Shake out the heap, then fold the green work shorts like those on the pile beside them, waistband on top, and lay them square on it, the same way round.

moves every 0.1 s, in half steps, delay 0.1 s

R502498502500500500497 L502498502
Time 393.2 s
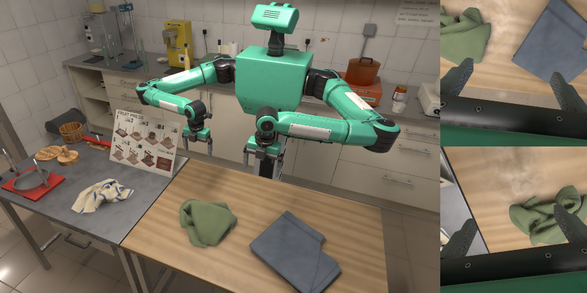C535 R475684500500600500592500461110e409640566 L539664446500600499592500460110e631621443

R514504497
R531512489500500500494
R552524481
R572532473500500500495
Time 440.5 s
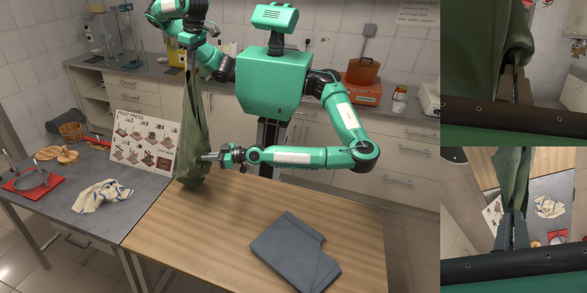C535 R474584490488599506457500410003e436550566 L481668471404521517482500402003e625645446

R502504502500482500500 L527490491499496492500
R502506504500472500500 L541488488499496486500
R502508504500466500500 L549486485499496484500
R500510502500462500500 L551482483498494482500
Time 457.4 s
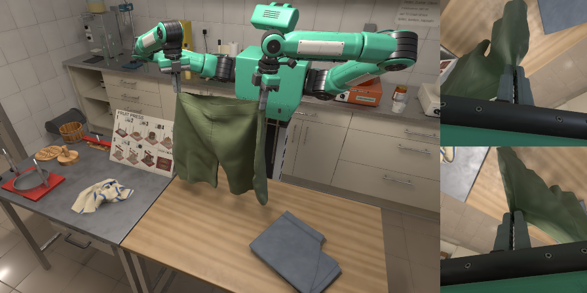C535 R458609500503600492593500537003e409590576 L536609466492600498526500403003e634559464

hold
hold
hold
hold
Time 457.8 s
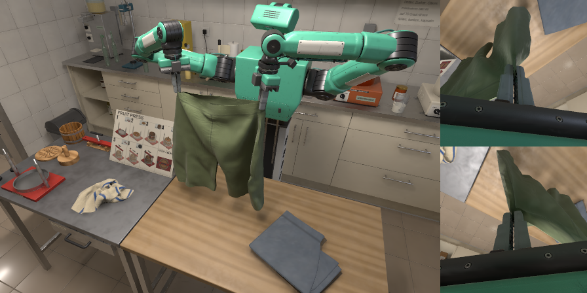C535 R458609500503600492593500537003e409590576 L536609466492600498526500403003e634559464

hold
hold
hold
hold
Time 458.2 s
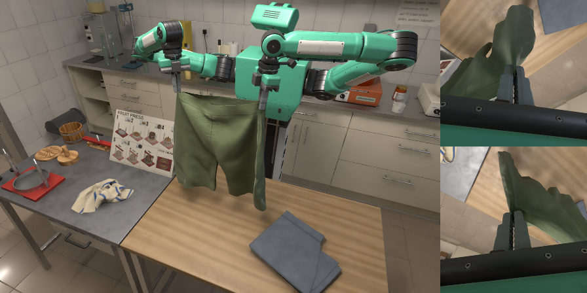C535 R458609500503600492593500537003e409590576 L536609466492600498526500403003e634559464

hold
hold
hold
hold
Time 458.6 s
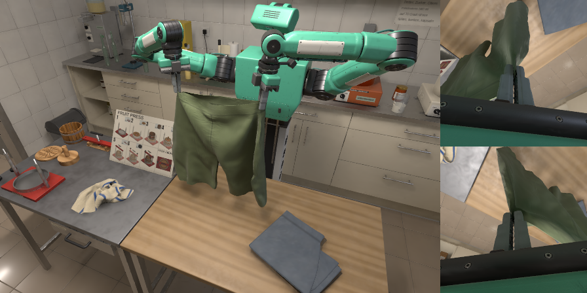C535 R458609500503600492593500537003e409590576 L536609466492600498526500403003e634559464

hold
hold
hold
hold
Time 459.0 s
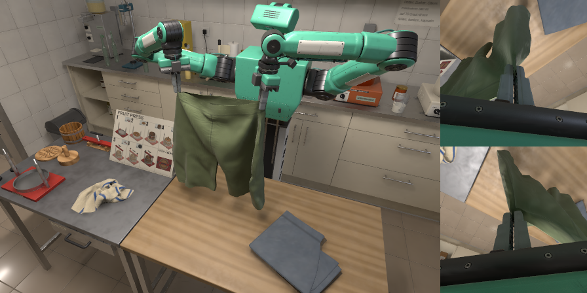C535 R458609500503600492593500537003e409590576 L536609466492600498526500403003e634559464

hold
hold
hold
hold
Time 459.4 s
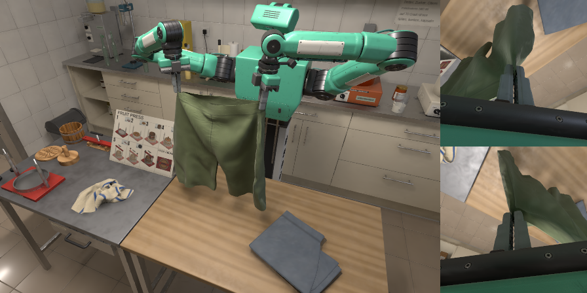C535 R458609500503600492593500537003e409590576 L536609466492600498526500403003e634559464

hold
hold
hold
hold
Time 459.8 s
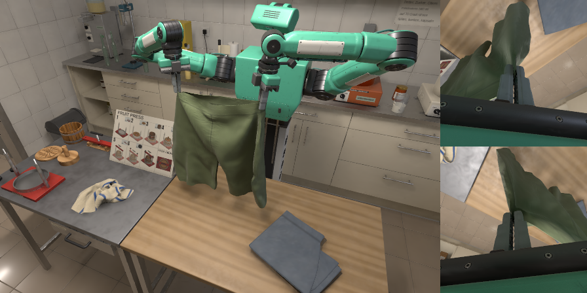C535 R458609500503600492593500537003e409590576 L536609466492600498526500403003e634559464

hold
hold
hold
hold
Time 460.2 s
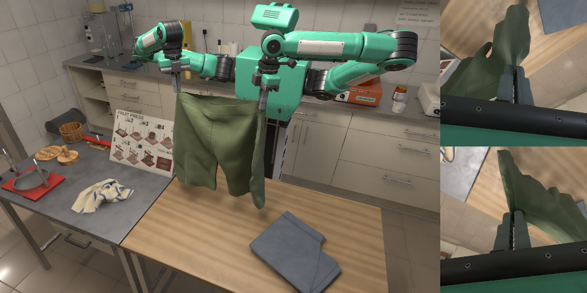C535 R458609500503600492593500537003e409590576 L536609466492600498526500403003e634559464

hold
hold
hold
hold
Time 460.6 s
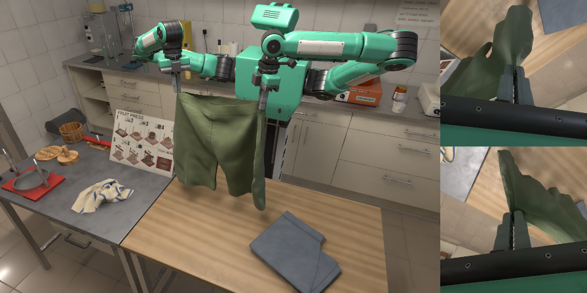C535 R458609500503600492593500537003e409590576 L536609466492600498526500403003e634559464

hold
hold
hold
hold
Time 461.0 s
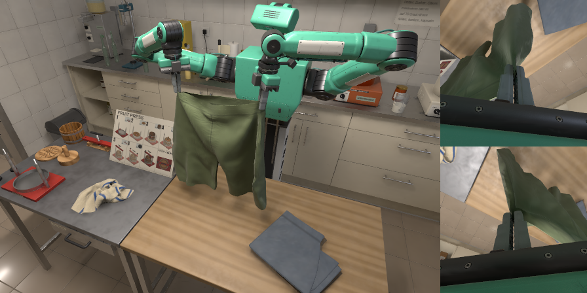C535 R458609500503600492593500537003e409590576 L536609466492600498526500403003e634559464

hold
hold
hold
hold
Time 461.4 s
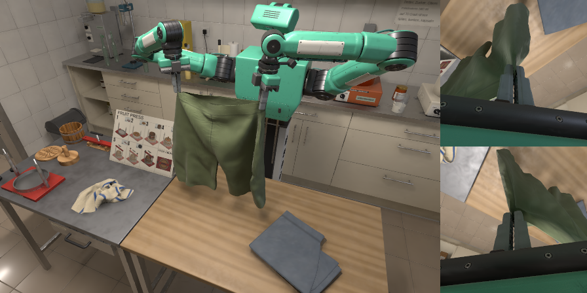C535 R458609500503600492593500537003e409590576 L536609466492600498526500403003e634559464

hold
hold
hold
hold
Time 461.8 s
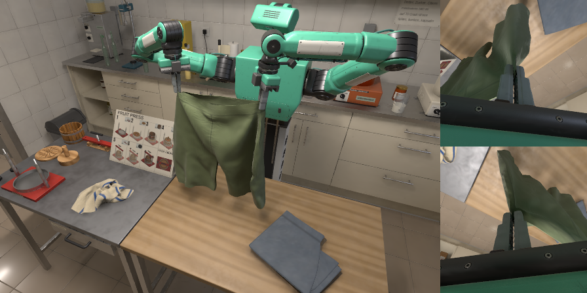C535 R458609500503600492593500537003e409590576 L536609466492600498526500403003e634559464

hold
hold
hold
hold
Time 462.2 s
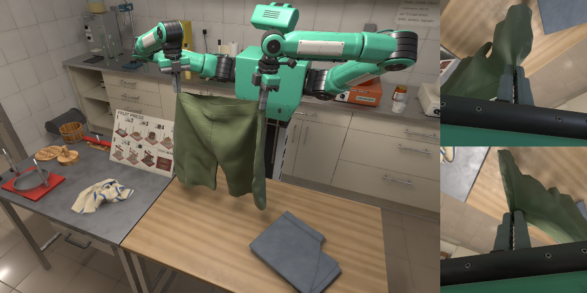C535 R458609500503600492593500537003e409590576 L536609466492600498526500403003e634559464

hold
hold
hold
hold
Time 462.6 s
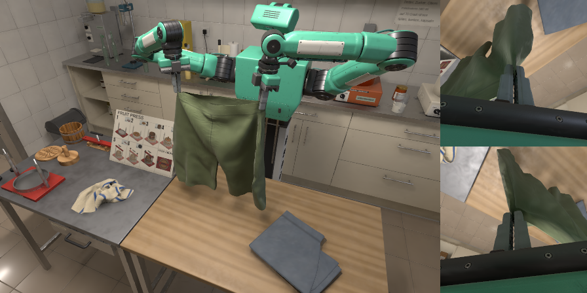C535 R458609500503600492593500537003e409590576 L536609466492600498526500403003e634559464

hold
hold
R502496502 L504496502
Re504500496 Le499504506
R504496502e505506493 Le499510508
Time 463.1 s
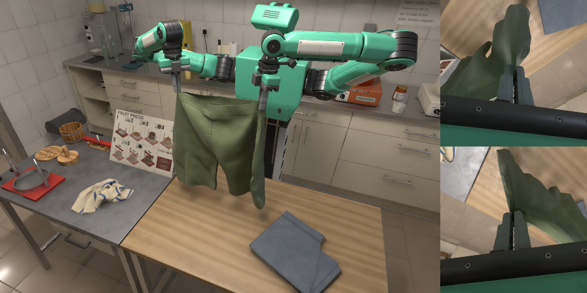C535 R458609500503600492593500537003e409590576 L536609466492600498526500403003e634559464

Re507514491 L502496502e497518506
Re507516489 Le497524506
R502496502e507520489 Le497526506
Re509522489 Le497528508
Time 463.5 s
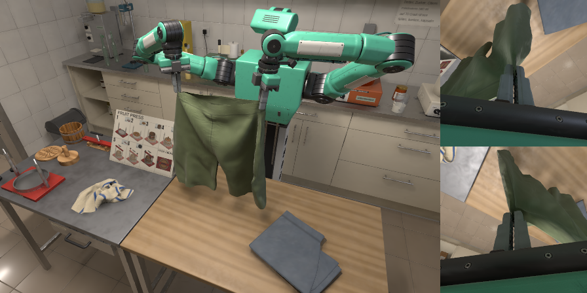C535 R458609500503600492593500537003e410592576 L536609466491600498526500403003e634562466

Re509522489 Le495530509
Re511522487 Le495532509
Re511522487 Le493532509
Re511522487 Le493530509
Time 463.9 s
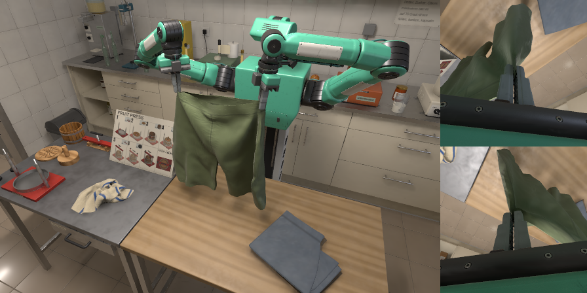C535 R458609500503600492593500537003e412597574 L536609466491600498526500403003e633568468

R502498502e509520489 L504498502e495528507
Re509518489 Le494524505
R502498502e507514491 Le494520505
Re505512491 Le494516503
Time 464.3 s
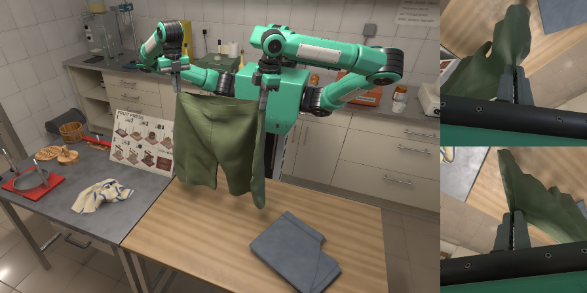C535 R458609500503600492593500537003e414601572 L536609466492600498526500403003e632574470

L502500502
hold
hold
hold
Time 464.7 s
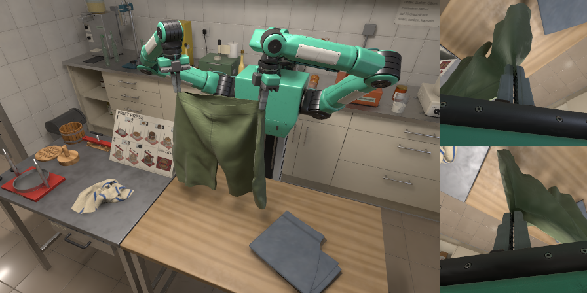C535 R458609500503600492593500537003e414603572 L536609466492600498526500403003e631576470

hold
hold
hold
hold
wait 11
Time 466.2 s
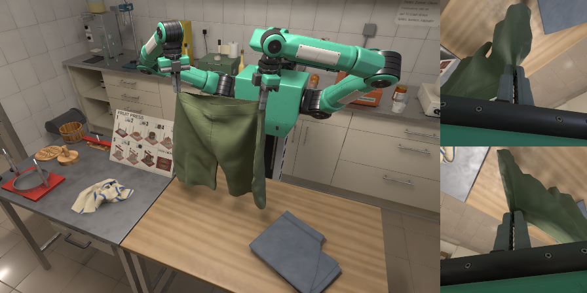C535 R458609500503600492593500537003e414603572 L536609466492600498526500403003e631576470

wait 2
R512502521500502502500 L512500517
R524506540502504502500 L521504536
R536506563502506502500 L533506557500500498500e525498512
R541508576502506500500 L541510569e530496515
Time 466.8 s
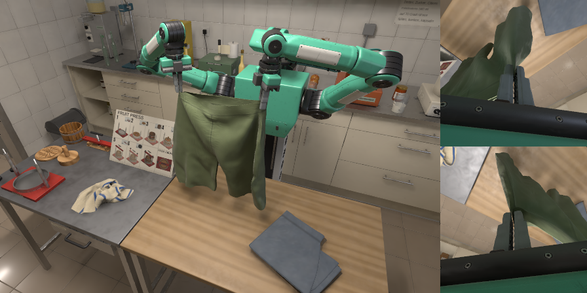C535 R460610503502600493593501536003e414603573 L538610469492600498526500403003e633576471

R544510582502508500500 L543512574502500498500e532496515
R544512582502508500500 L541512575502500498500e530494515
R544512580502508502500 L541512573502500496500e528494516
R546512584504508502500e498498538 L541512576e526494516
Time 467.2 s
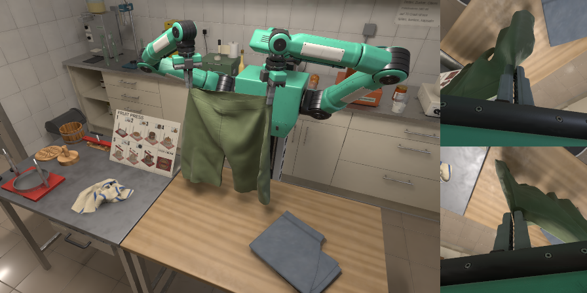C535 R469613520502600493595501531003e412604582 L546613484493600498526500403003e641574475

R549510592504508500500e498496544 L546510586e530492521
R551510598502510500500e498496546 L549512592e532490525
R546512588500510500500e500498540 L544512582e528492521
R536516567500510500500e499502530 L532516561e519496514
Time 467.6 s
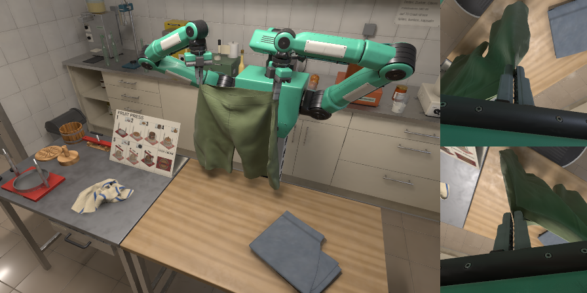C535 R479616541500600495597501524003e412603593 L556616504494600498526499403003e649572481

R512524523e495512514 L507524515e502504496
R490536479e490520499 L487536473e488512479
R473548446e487528487 L470548439e479520466
R466554433e486532483 L461554425e472524462
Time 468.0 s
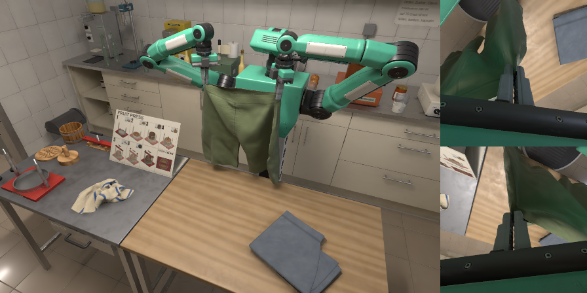C535 R481622545500600494598501520003e411605595 L557621506495600498526500403003e648573479

R466554437500502500500e488532483 L463556429e470526463
R471554444500504500500e489530485 L468556439498498500500e473524466
R473556450498504500500e491528487 L473556444498496502500e475524468
R473558448498504500500 L473558444498496502500e473526468
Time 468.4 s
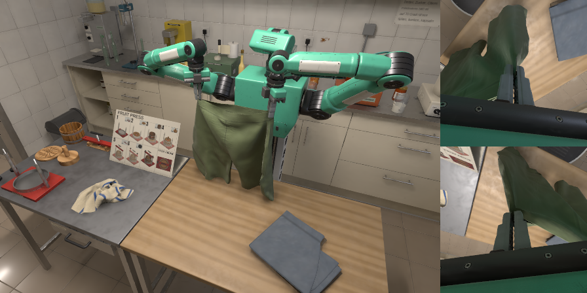C535 R473635529501600496598500519003e408613591 L548635490495600499526500404003e641579470

R473558446 L471560442498496500500e471528467
R473560446498504502500 L471560442500496500500e469528469
R473562448 L471560444500496500500e471528471
R475562450498504500500 L473562448498494502500e469528473
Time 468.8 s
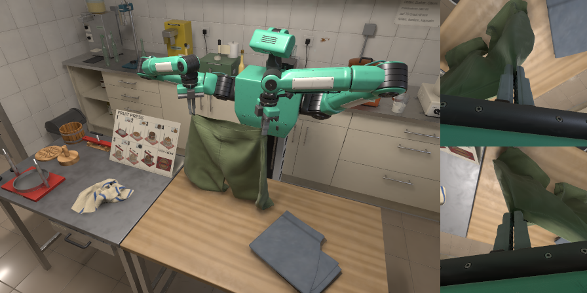C535 R468647519501600495599500517003e407617588 L542647479495600499529500404003e636583465

R475562452500504500500 L473564448498494502500e469530473
R475564452 L473564448498494500500e467532473
R475564450498502502500 L475564448498494500500e465534473
R473564450498504500500 L473566450500494500500e466534475
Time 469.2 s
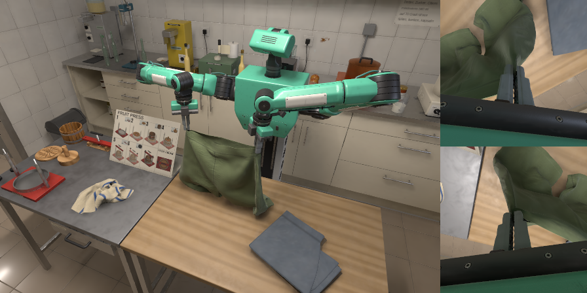C535 R461663507501600496599500514003e406624583 L535662466495600498533500405003e628591458

R473564452498504500500 L473566450500494502500e466536475
R475564452498504500500 L473566450498494500500e464538475
R475564452500504502500 L473564448498494500500e464540477
R475564452500504502500 L473564448500492500500e462540479
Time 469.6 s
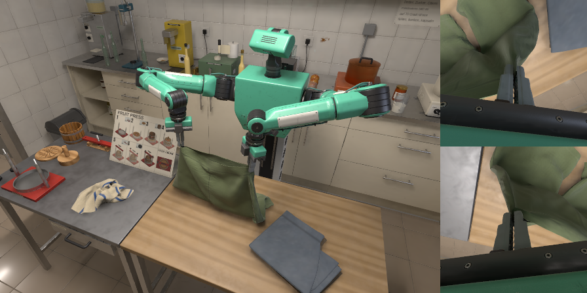C535 R456675498501600495599500512003e405627579 L529675456495600498536500407003e622597454

R473564450498506500500 L473564448500492502500e462542479
R473562450498506500500 L475564448498492502500e462544481
R473564452498506500500 L475564448498492502500e460546484
R475564452498506502500 L473564448498492500500
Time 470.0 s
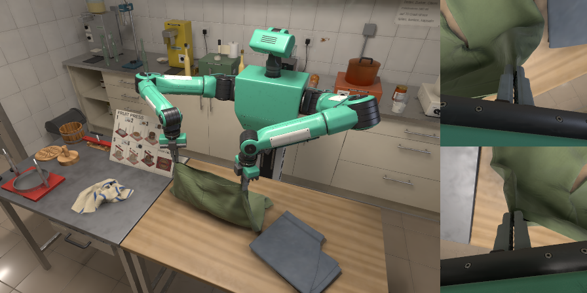C535 R450689487500600495600500508003e406632573 L523689445495600498541500409003e614605450

R473562452500506502500 L473562448498492500500
R473564450500506500500 L473564448500492500500
R473564450498508500500 L473564446500492502500
R475564450498508500500 L473566448498490502500
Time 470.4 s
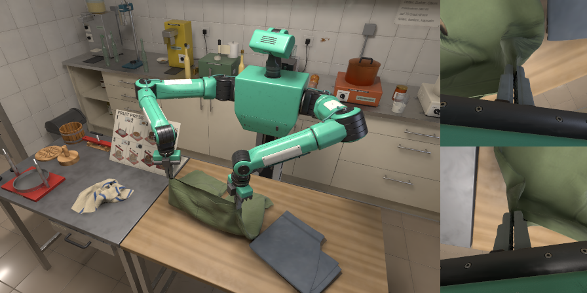C535 R443704476500600496600500504003e407637565 L517703434496600498546500411003e606616447

R475562450498506502500 L475564450498490500500e451552496
R473564450500506502500 L473564450498488500500
R473564450500508500500 L471564448498488502500
R473564448498508500500e523530448 L473566448498488502500
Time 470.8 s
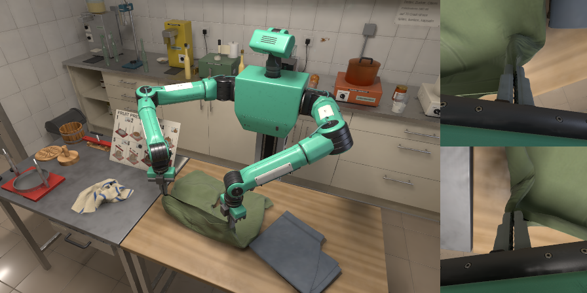C535 R438718465500600495600500499003e410643556 L510717422496600497552500415003e596627446

R475564448498508500500 L473564448500488500500
R473562448498508502500 L473564450500486500500
R473564448500508502500 L473564450498486500500
R473560448500508500500 L473560450498486502500
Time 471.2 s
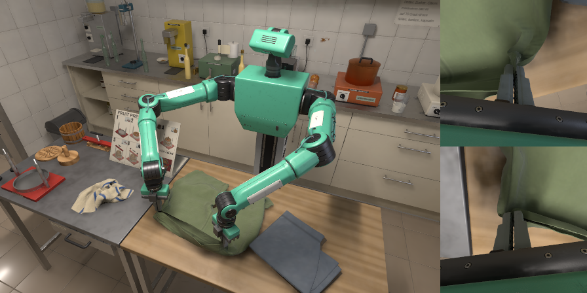C535 R430734453499600495600500493003e417652542 L503734410496600497561500421003e582645449

R478546458498506500500 L478546458498488502500
R485530471 L485532471498492500500
R493512487498502502500 L493514487
hold
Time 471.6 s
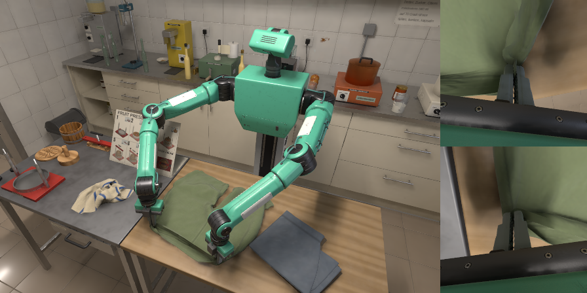C535 R426743445499600495599500489004e421657536 L498743402496600497566500425003e573656454

hold
hold
hold
hold
L504500502
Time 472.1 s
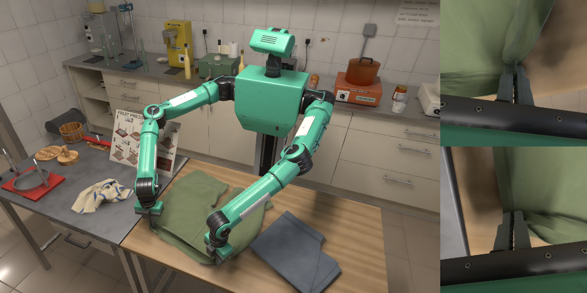C535 R426743444499600495599500489004e421657536 L498743401496600496566500425003e572656454

L504500502500500500530
hold
hold
hold
hold
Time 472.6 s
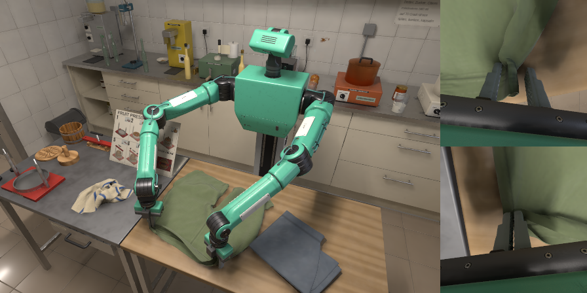C535 R426743444499600495599500489003e421657536 L498743401496600497566500425033e572656454

hold
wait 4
L504496504
hold
L504498502
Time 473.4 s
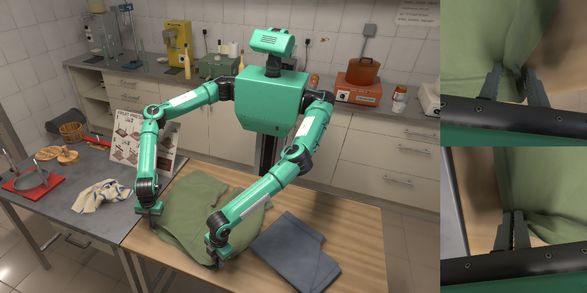C535 R426743444499600495599500489003e421657536 L498743401496600497566500425033e573656454

hold
L504496504
L506484503
L508468503
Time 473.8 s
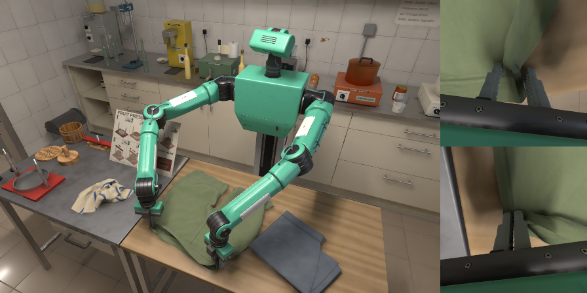C535 R426743444499600495599500489003e421657536 L498743402496600497566500425033e573656454

L508452503
L511440505
L511446505
L508460503
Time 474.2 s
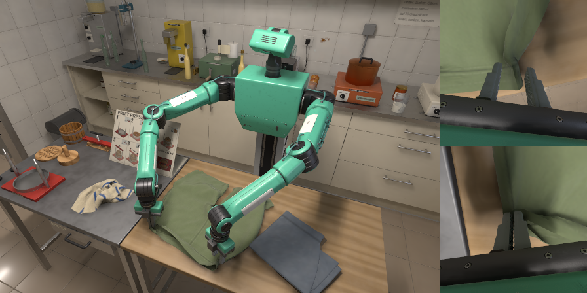C535 R426743444499600495599500489003e421657536 L499734402496600496566500425033e577649451

L504478504500500502500
hold
hold
hold
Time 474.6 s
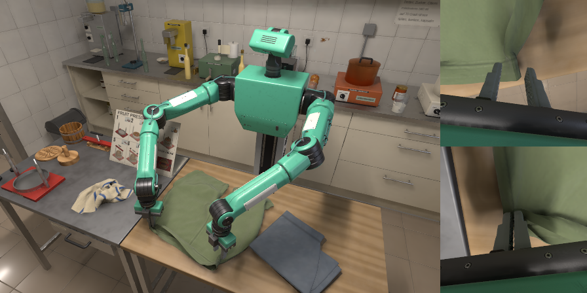C535 R426743444499600495599500489003e421657536 L500729402495600496566500425033e579645450

hold
L514486519500498498504
L526472538502496498507e525460490
L541458556504492498500e543444484
L551456570506490495504
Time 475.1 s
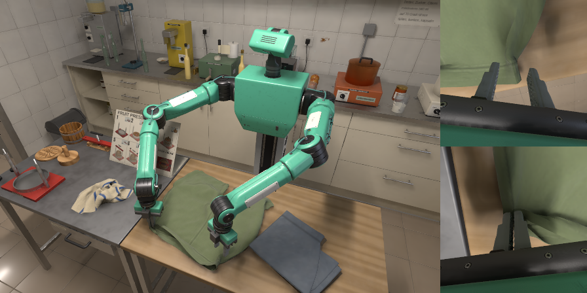C535 R426743444499600495599500489003e421657536 L503726407497600497568500427040e586637448

L557464575506490495500
L557474575504492496500
L559486575504492496500
L561494575502492498503e552466497
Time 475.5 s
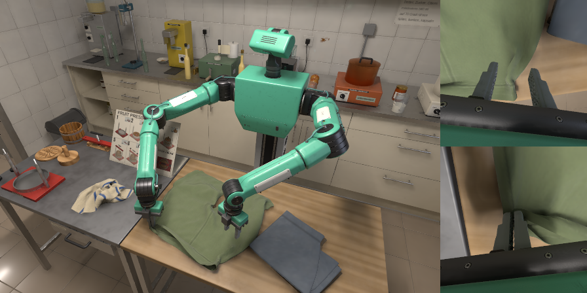C535 R426743444499600495599501489003e421658536 L515719422499600499573500431044e599626446

L567500574502492500500e554466499
L569502576502494500500
L569502574502494500500
R502500502 L569504574500494500504
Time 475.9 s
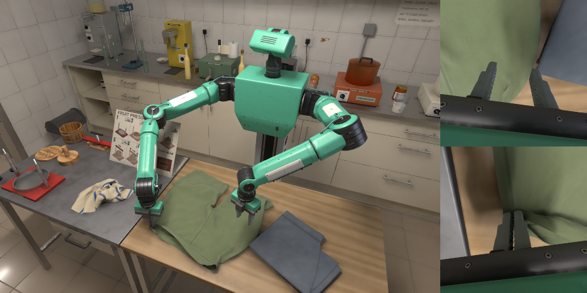C535 R426743444499600495599500489003e421658536 L527719436500600500576500435047e608620446

L571504572500494498500e560506496
L569504574502494498500
L569506572502494500500
L569508570500494500500e558518501
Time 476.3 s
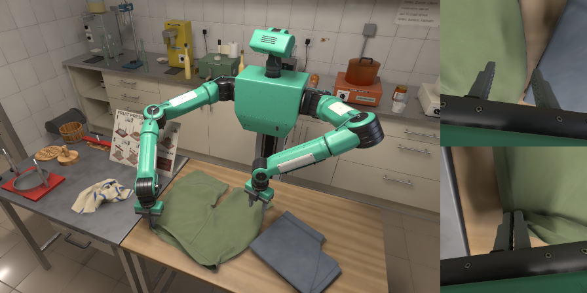C535 R426743444499600495599501489003e421658536 L543720453500600500579500439051e624618446

L565512570500494500500e558530499
L565518570502494500503e548524500
L563528570502494500500e540536500
L558534567500494500500e542552498
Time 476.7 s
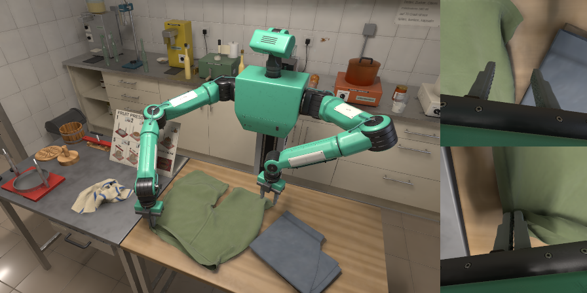C535 R426743444499600495599501489003e421658536 L555723466500600500581500442054e633621446

L547532554500496498500e530548497
L534522537500496500500e518524498
L518512520e508508499
Le502502500
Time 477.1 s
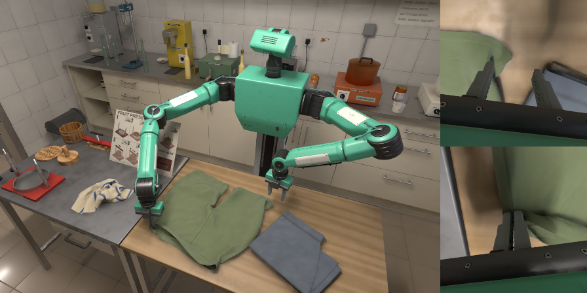C535 R426743444499600495599501489003e421658536 L565730477500600500583500445054e640629446

hold
hold
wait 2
L500500500
L498500500
